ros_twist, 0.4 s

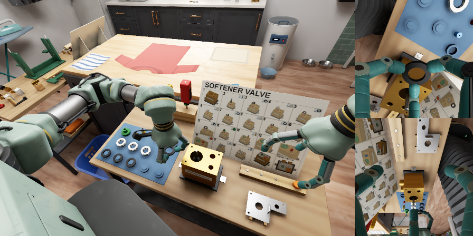R 516 -176 243, -8 26 -96, -97 20 14, 110, tips 0 -63 147, 55 31 147, -55 31 147. L 384 137 137, 0 0 -100, 22 98 0, 36, tips 0 30 133, 21 -11 133, -21 -11 133. Base. Camera 178 -125 651, 49 49 -72, 64 -76 -8

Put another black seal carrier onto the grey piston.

right_twist: {linear: {x: 0.000, y: -0.002, z: 0.000}, angular: {x: 0.00, y: 0.00, z: 0.00}}
right_gripper: {position: 0.110}
right_thumb: {thumb_x: 0.000, thumb_y: 0.000, thumb_z: 0.000}
right_index: {index_x: 0.000, index_y: 0.000, index_z: 0.000}
right_middle: {middle_x: 0.000, middle_y: 0.000, middle_z: 0.000}
left_twist: {linear: {x: 0.083, y: -0.119, z: 0.057}, angular: {x: 0.00, y: 0.00, z: 0.00}}
left_gripper: {position: 0.022}
left_thumb: {thumb_x: 0.000, thumb_y: 0.000, thumb_z: 0.000}
left_index: {index_x: 0.000, index_y: 0.000, index_z: 0.000}
left_middle: {middle_x: -0.002, middle_y: 0.004, middle_z: -0.001}
cmd_vel: {linear: {x: 0.000, y: 0.000}, angular: {z: 0.000}}
